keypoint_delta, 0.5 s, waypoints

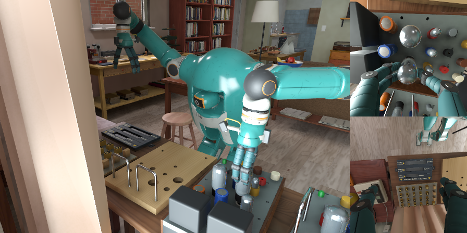R -219 200 1118, 0 100 0, 75 0 -66, 126, tips 0 -75 146, 12 74 147, -12 74 147. L 183 370 549, -5 100 -4, 55 6 83, 28, tips 0 23 144, 12 -23 147, -12 -22 146. Base. Camera 520, 0 36 93, 100 -1 0

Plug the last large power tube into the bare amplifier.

L500514500493498488509500512t500468483i500528489m500526490
